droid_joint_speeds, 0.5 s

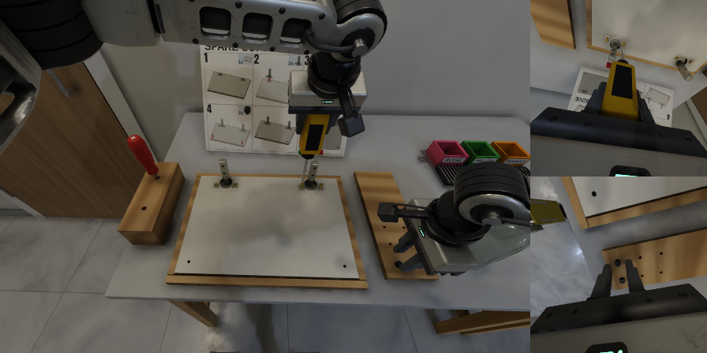R joints 59 77 -83 137 -112 79 -27, 274 -267 893, 0 0 -100, 100 -1 0, 25. L joints 105 -3 -101 80 -93 78 -97, 474 -93 1047, 34 0 -94, 1 100 0, 42. Torso joints 451. Base. Head 0 50. Camera 117 0 1320, 64 0 -77, 0 -100 0

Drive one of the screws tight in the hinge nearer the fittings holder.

[0.00, 0.00, 0.00, -0.01, 0.01, 0.00, -0.01, 0.78, -0.05, -0.01, -0.04, -0.01, -0.04, -0.04, 0.02, 0.71, -0.001, 0.000, 0.000, 0.000, 0.00, 0.00]
